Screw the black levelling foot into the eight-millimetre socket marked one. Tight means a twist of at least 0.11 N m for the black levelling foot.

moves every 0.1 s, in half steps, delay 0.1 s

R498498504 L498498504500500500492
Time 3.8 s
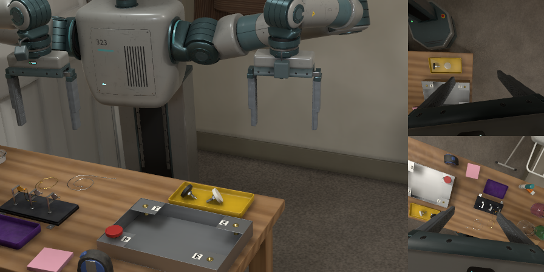C525 R406653609500600500403500526128e341599664 L541660607500600500597500474128e588614675

R491496505 L488502508499506497500
R477492508 L472508514496518494493e496504490
R457484515 L444518526492536484500e490510476
R436478519 L415530538488556476492e479500463
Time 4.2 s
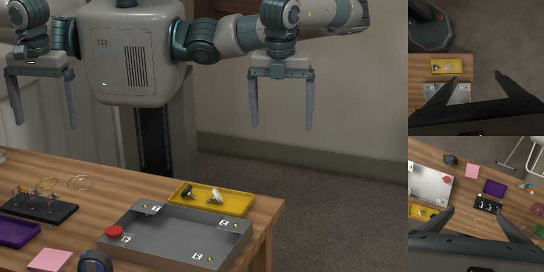C525 R404653609500600500403500526128e340599664 L539661609502600499595498469113e588614675

R431476521 L391540548488570467500e464478450
R438480519 L380544554489578463493e445450440
R457486515 L375544556495580461500e421428426
L377544555498580458492e395416413
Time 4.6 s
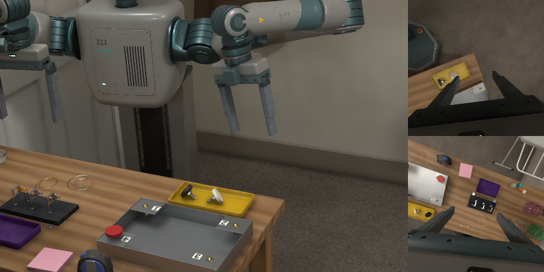C525 R393649612500600500403500526128e332598669 L521668616519597488573478436098e583611668

L377544555503578456500e363410397
L377544555506576455492e332414389
L377544557509572452500e299422384
L377542555512570451500e275448384
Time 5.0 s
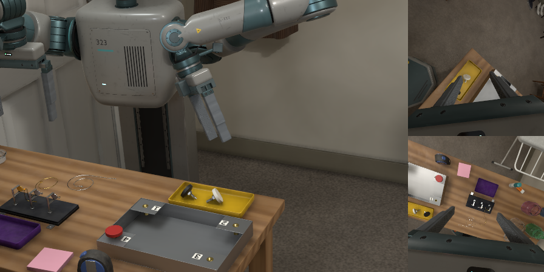C525 R392649613500600500403500526128e331598670 L501675625536590476530465411082e563596652

L380544554515568450493e261484387
L385546552518564447500e251510400
L396554547521562446492
L413570537524560443500
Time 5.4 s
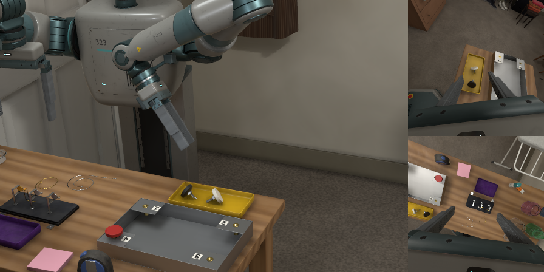C525 R391649613500600500403500526128e331598670 L482683633551579466483470406067e523590633

L438582524523554445493e291570460
L475588509521542455500e344560480
L502578496514530467492e401548487
R503498503 L516558492510518480500e452538491
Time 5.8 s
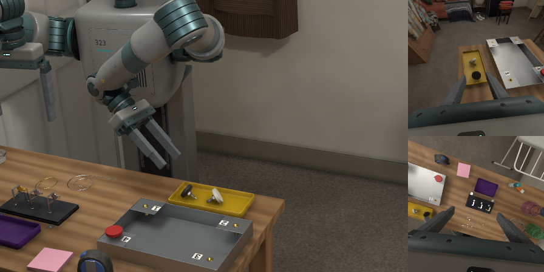C525 R391649613500600500403500526128e331598670 L472697636563566458450493414052e486599625

L514538493506510490500e480532492
L508518497502506494500e494516493
hold
hold
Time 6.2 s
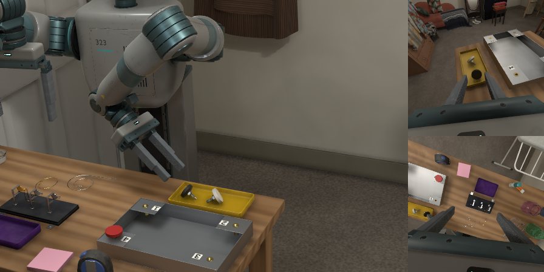C525 R391649613500600500403500526128e331598670 L474703635565563457444500417052e479605624

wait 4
R501498503
R503496503 L501498503
hold
hold
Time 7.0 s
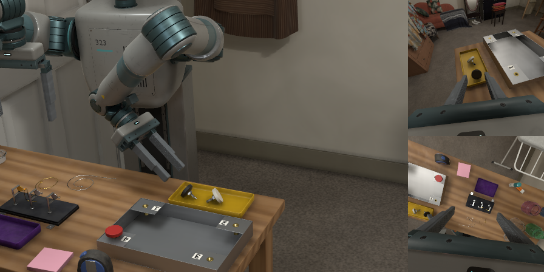C525 R392649613500600500403500526128e331598670 L474703635565562456444500417052e479605624

R501498503
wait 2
L510512496
L520526489
L529540482
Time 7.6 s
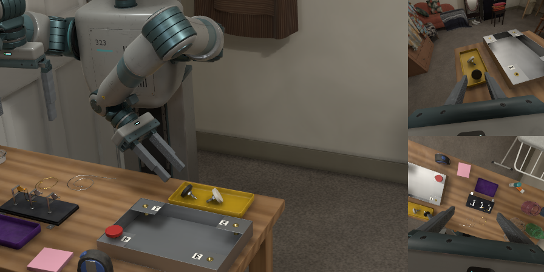C525 R392649613500600500403500526128e331598670 L475704635565562456444500417052e479605624

L535544478
L532540481
L528534484
L520524489
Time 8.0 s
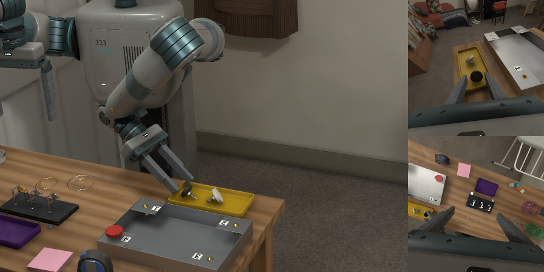C525 R392649613500600500403500526128e331598670 L480711631565562456444500417052e483611621

L514516493
L508508497
L503502499500502500484
hold
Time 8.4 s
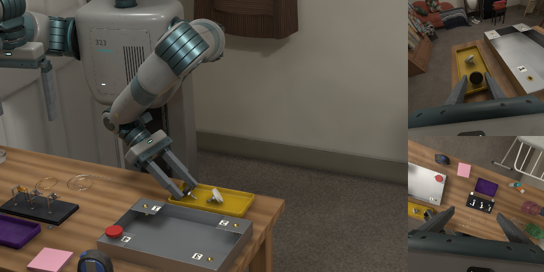C525 R392649613500600500403500526128e331598670 L482714630565562456444500417052e485614620

hold
L501498503
hold
hold
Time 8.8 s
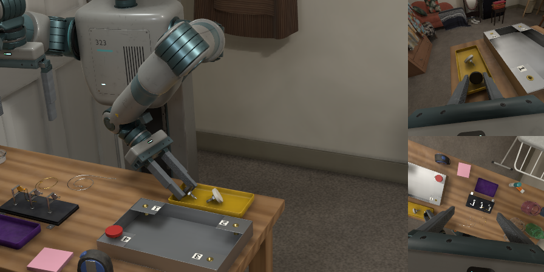C525 R392649613500600500403500526128e331598670 L482714629564562456443500418039e485614620

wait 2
L498484504499498502496
L496468505498496504500
L493436506498494506500
L489412506494492510500
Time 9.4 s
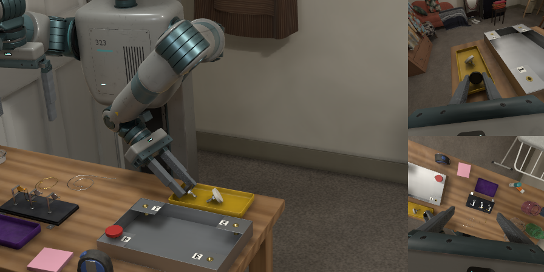C525 R392649613500600500403500526128e331598670 L482712630564563456444499417039e486612620

L483398499484478524500
L474402489473464539500
L470424479465448553500
L467448471462440560500
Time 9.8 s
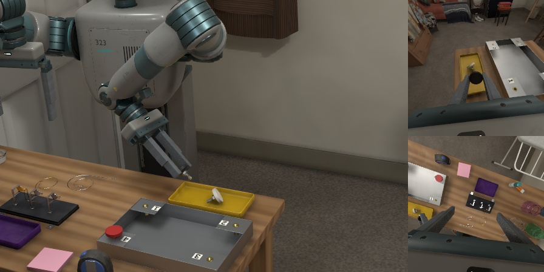C525 R392649613500600500403500526128e331598670 L479697630561567458454487412039e494598625

L466470466463434563500
L466482462466432562500
L466490462468430560500e572498510
L466492462471428559500
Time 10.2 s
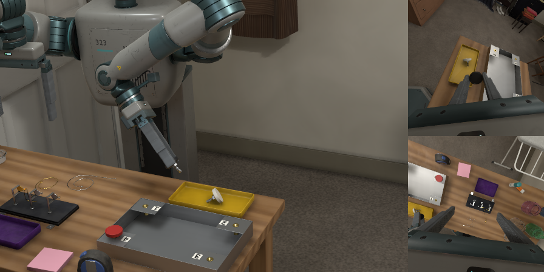C525 R392649613500600500403500526128e331598670 L474691624550578463498458409039e508592629

L466494462473426558500
L466492462478424558500
L463494463481420555500
L463494463484418554500e549518503
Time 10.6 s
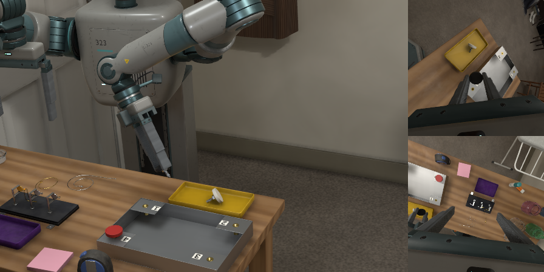C525 R392649613500600500403500526128e331598670 L468690617536588469550453427039e519593630

L465496464487418551500e545520501
L465496464490418550500e545522501
L468500467495418548500e541526500
L469506470499420545500
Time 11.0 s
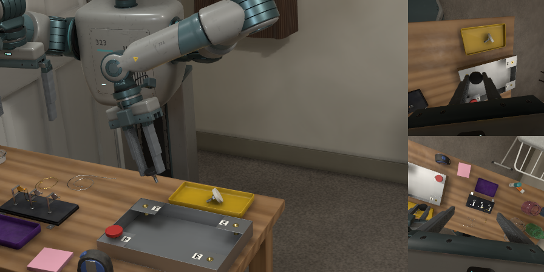C525 R392649613500600500403500526128e331598670 L462689611522595476589470464039e527596631

L474516478501428539500
L482524486500440532500
L489530495502456522500
L494526500500470515500
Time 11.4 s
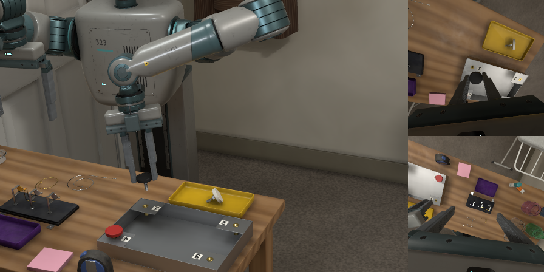C525 R392649613500600500403500526128e331598670 L457692606508598482600493506039e533601631

L497518503501484509500
hold
hold
hold
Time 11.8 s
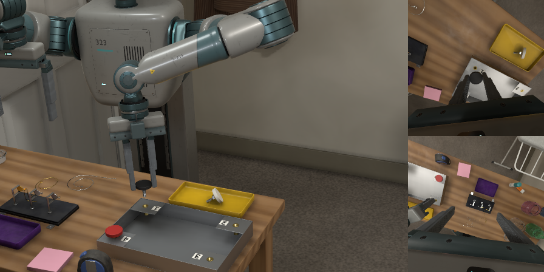C525 R392649613500600500403500526128e331598670 L457695606503598483598500520039e535604630

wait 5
L498502504501500498500
L497510507
L496520509503500497500
L496526509
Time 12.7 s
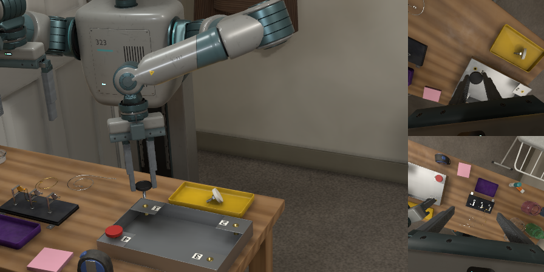C525 R392649613500600500403500526128e331598670 L457697606504599484598499520039e534604630

L499526508
L500522504
L500516504e492508494
L499512502e491502496
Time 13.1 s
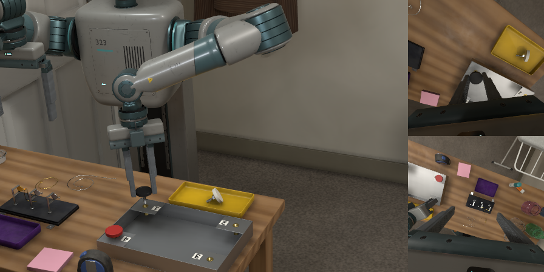C525 R392649613500600500403500526128e331598670 L456701607505599485598498520039e533607628

L499510502e491502496
L499508502e495506496
hold
hold
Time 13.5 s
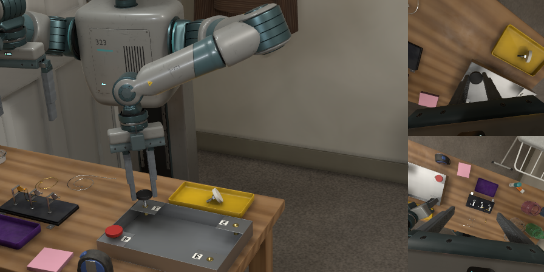C525 R392649613500600500403500526128e331598670 L456703607505599485598498520039e532607628

hold
L499500502500508500500
L499500502500518500500
L499500502500530500500
L499500502500540500500
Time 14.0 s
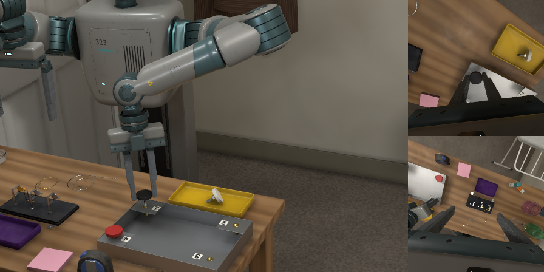C525 R392649613500600500403500526128e331598670 L456703607504599485599498516039e533607628

L499500502500548500500
L499500502500556500500
L499500502500564500500e524512506
L499500502500572500500
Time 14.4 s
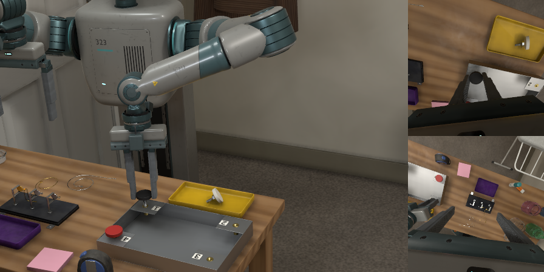C525 R392649613500600500403500526128e331598670 L456703607500599484600498490039e536609629

L498500504500580500500
L498500504500586500500
L498500504500588500500e526520506
L498500504500590500500
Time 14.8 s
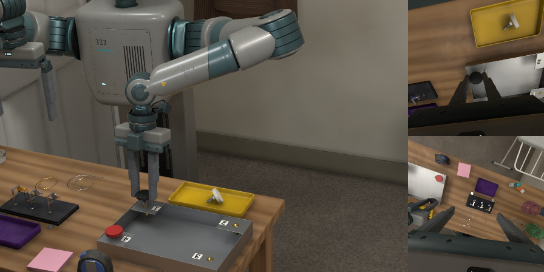C525 R392649613500600500403500526128e331598670 L456703607493599485586498449039e541611630

L498500504500590500500
L498500504500590500500e516520502
L498500504500588500500
L498500504500588500500
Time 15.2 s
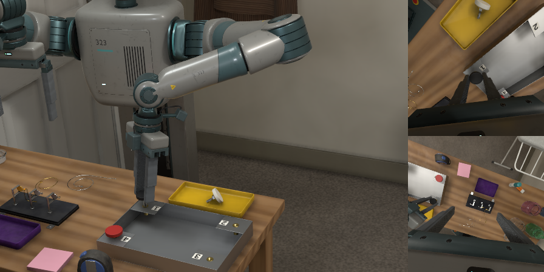C525 R392649613500600500403500526128e331598670 L456703607487599491549498413039e545615631

L498500504500588500500
L498500504500590500500e499520493
L498500504500590500500
L498500504500590500500
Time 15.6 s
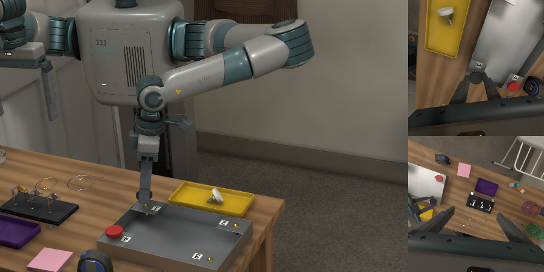C525 R392649613500600500403500526128e331598670 L456703607484599498499498400039e547618631

L498500504500590500500e486520488
L498500504500590500500
L498500504500588500500e476512486
L498500504500588500500
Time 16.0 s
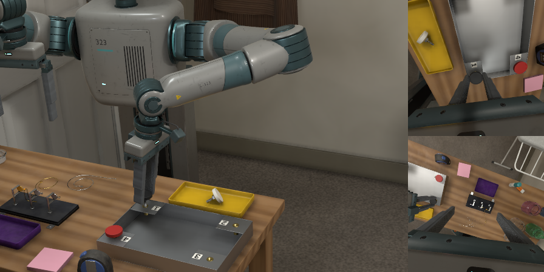C525 R392649613500600500403500526128e331598670 L456703608485599507449498414039e545620630

L498500504500588500500
L498500504500590500500
L498500504500590500500e468512482
L498500504500590500500
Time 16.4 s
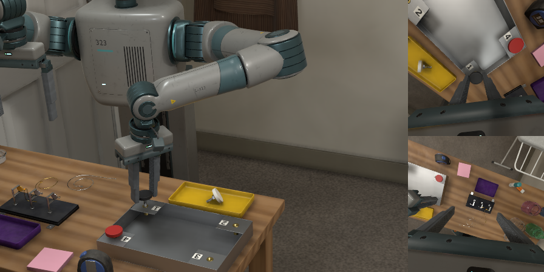C525 R392649613500600500403500526128e331598670 L456703608491599513413498450039e542623627

L500500504500588500500
L501500503500588500500e468510484
L501500503500588500500
L499500502500590500500
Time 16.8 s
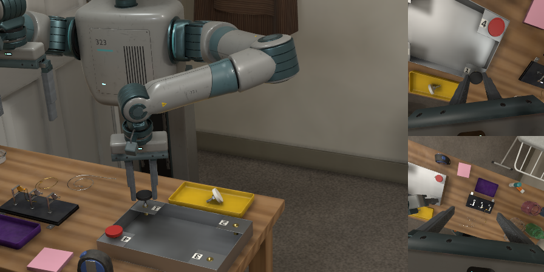C525 R392649613500600500403500526128e331598670 L456703608498599516400498500039e537624625

L499500502500590500500e469508487
L499500502500590500500
L499500502500586500500e472500490
L499500502500582500500
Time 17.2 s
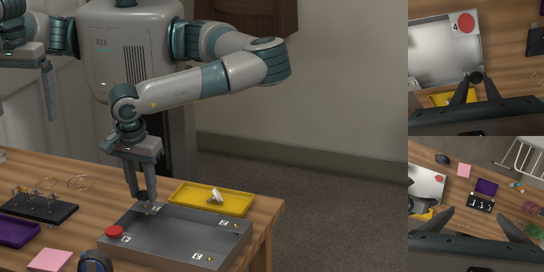C525 R392649613500600500403500526128e331598670 L456703608506599515413498550039e533625623

L499498502500570500500
L499498502500554500500
L499498502500538500500
L499498502500524500500
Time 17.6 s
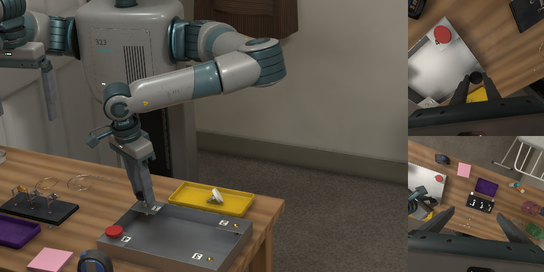C525 R392649613500600500403500526128e331598670 L457703608512599511442498581039e530625622

L498496504
L498494504
hold
hold
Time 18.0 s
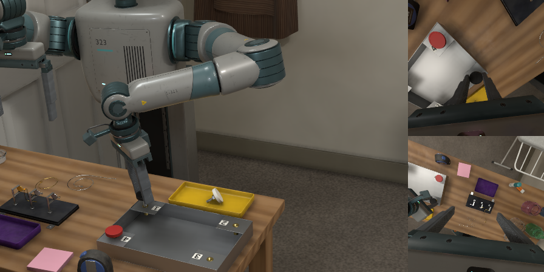C525 R392649613500600500403500526128e331598670 L457703608513599509451498587039e530625622

L498494504500500500513
hold
hold
hold
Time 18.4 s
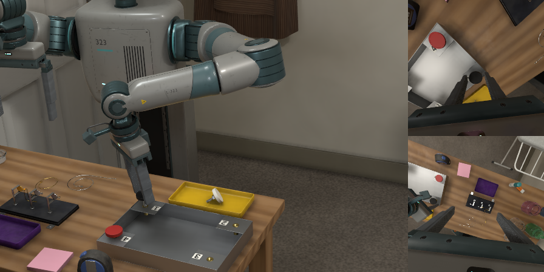C525 R392649613500600500403500526128e331598670 L456703608513599509451498587052e530625622

L500500500501478498500
L499502502500436500500e504500502
L499502502500400500500
L499500502497378501500e526492511
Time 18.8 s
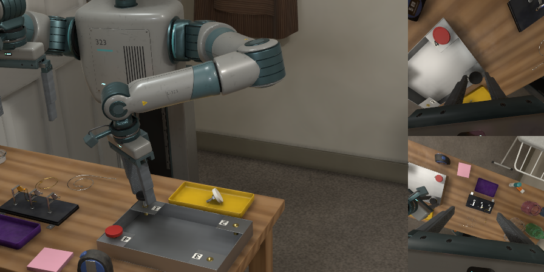C525 R392649613500600500403500526128e331598670 L456703608511599512435498576052e530625622

L501498503497372501500
L499498502496370500500
L498496504496370500500e537494515
L497498503496370498500
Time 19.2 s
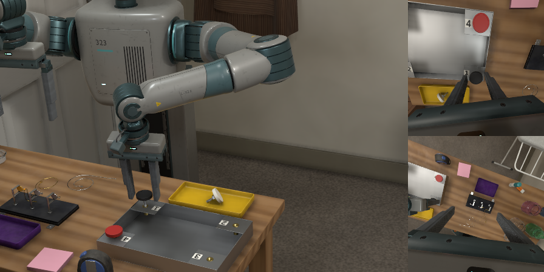C525 R392649613500600500403500526128e331598670 L456703608500599515401499512052e535624624

L499498502496370498500e528482516
L499498502497370497500
L500496500497370497500
L499498502497370497500e509478510
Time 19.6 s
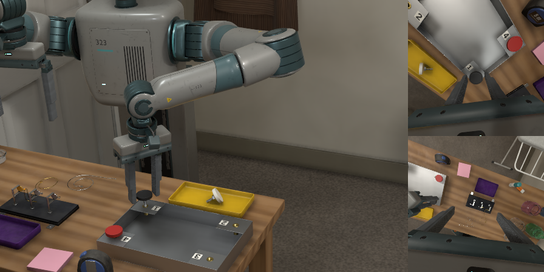C525 R392649613500600500403500526128e331598670 L456703608492599509420499440052e541621627

L497498501497370497500
L499498502498368495500
L499498502500368496500e488476502
L499498502500370494500
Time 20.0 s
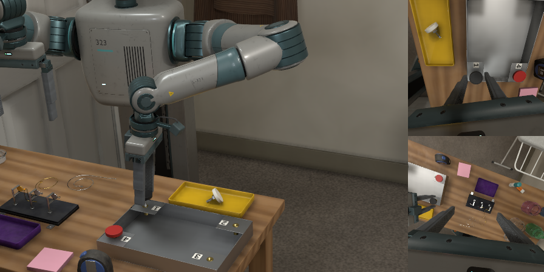C525 R392649613500600500403500526128e331598670 L456703607491600501483499401052e543617629

L499498502502370496500
L499496502502370496500e474474496
L501498503503370497500
L499496502503370497500
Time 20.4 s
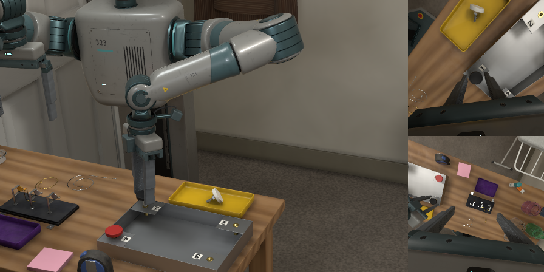C525 R392649613500600500403500526128e331598670 L456703607495600496556499417052e540613629

L499498502505370498500e472480495
L499498502505368498500
L499498502504368500500e471478497
L501498503504370500500
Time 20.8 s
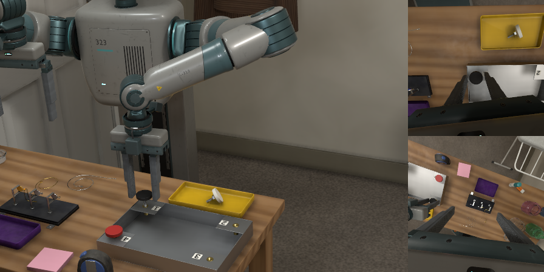C525 R392649613500600500403500526128e331598670 L456703607499600496598500478052e536609629

L501498503504370500500
L500498504504370502500e482482501
L498498504504370502500
L499498502501370503500
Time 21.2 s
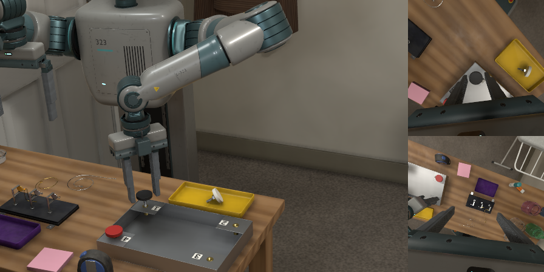C525 R392649613500600500403500526128e331598670 L456703608501600499586500551052e533606629

L499496502501370503500e488482504
L499496502499370502500
L499498502500392500500
L499498502500432500500
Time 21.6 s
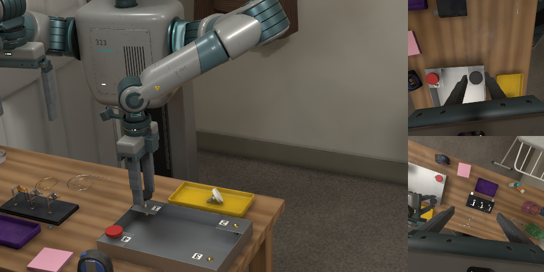C525 R392649613500600500403500526128e331598670 L456703607500600500527500596052e531602630

hold
hold
hold
hold
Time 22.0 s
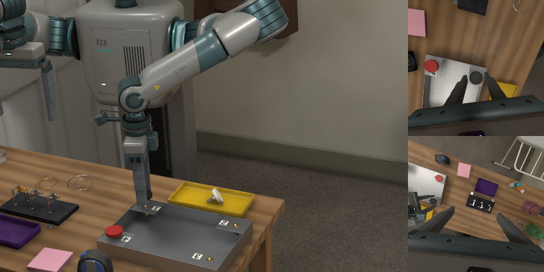C525 R392649613500600500403500526128e331598670 L456703607500600500507500600052e531601630

L500500504500548500486e500510496
L500500504500594500500
L501500503500630500500
L501500503500640500497e508530490
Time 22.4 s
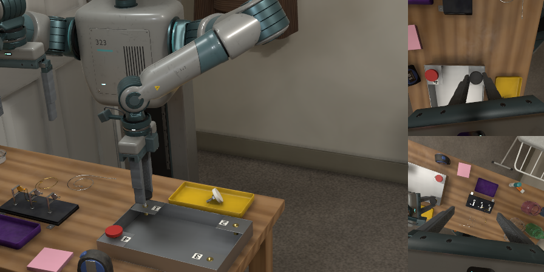C525 R392649613500600500403500526128e331598670 L456703607500600500537500593040e531601630

L499500502500644500500
L499500502500644500500
L499500502500644500500e508528492
L499500502500644500500
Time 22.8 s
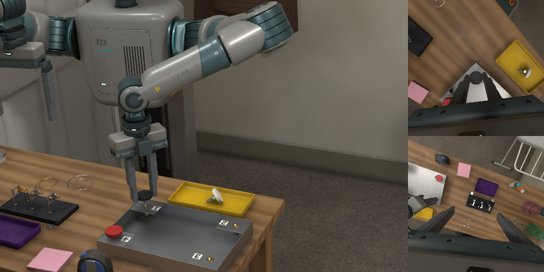C525 R392649613500600500403500526128e331598670 L456703607500600500594500535039e533606629

L499500502500644500500
L499500502500644500500e505526493
L499500502500644500500
L499500502500644500500
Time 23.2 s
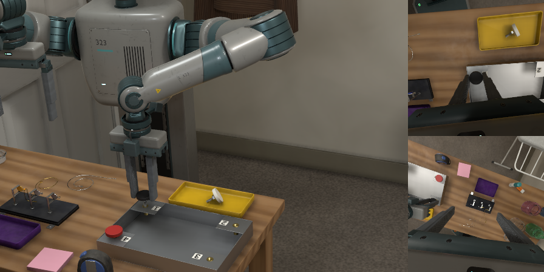C525 R392649613500600500403500526128e331598670 L456703607500600500589500454039e535610628

L498500504500644500500e505524493
L498500504500644500500
L498500504500644500500e502520494
L498500504500642500500
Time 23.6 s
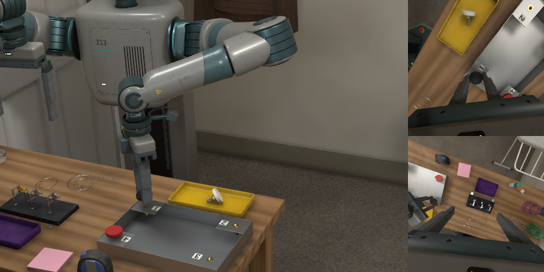C525 R392649613500600500403500526128e331598670 L456703607500600500525500403039e536614627

L498500504500642500500e500518496
L498500504500644500500
L498500504500644500500e500516496
L498500504500644500500
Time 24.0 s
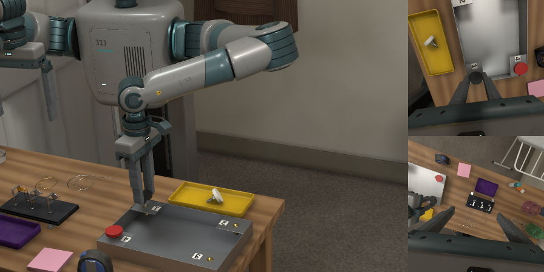C525 R392649613500600500403500526128e331598670 L456703607500600500445500416039e537617627

L498500504500644500500
L498500504500644500500e500518496
L498500504500644500500
L498500504500644500500
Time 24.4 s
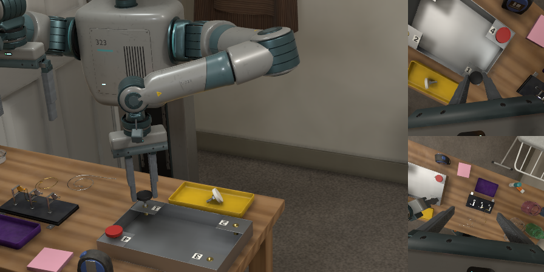C525 R392649613500600500403500526128e331598670 L456703607500600500401500484039e538620626

L498500504500644500500e502518496
L500500504501644498500
L500500504501644498500e497510497
L500500504501636498500
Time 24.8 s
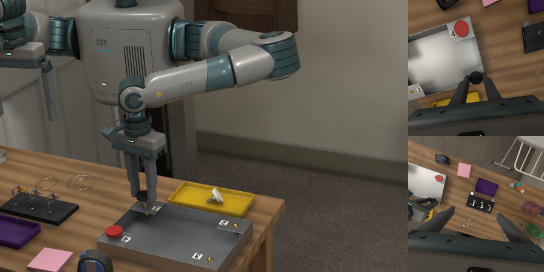C525 R392649613500600500403500526128e331598670 L456703607500600500422500563039e538622626

L500500504500596500500
L498500504500552500500
hold
hold
